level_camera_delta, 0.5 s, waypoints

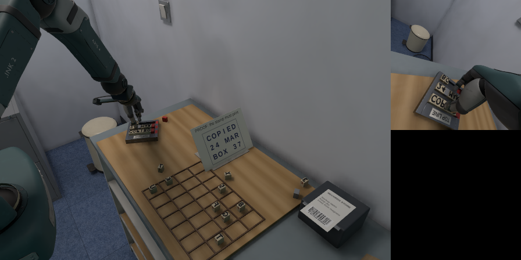R -257 580 888, 9 99 -6, 12 5 99, 20, tips 15 21 125, 15 68 126, 7 44 73. Base. Camera 655, -4 58 81, 100 6 0

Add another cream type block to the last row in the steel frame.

R595482328507561516494t500505500i500499500m500500502 B500500500
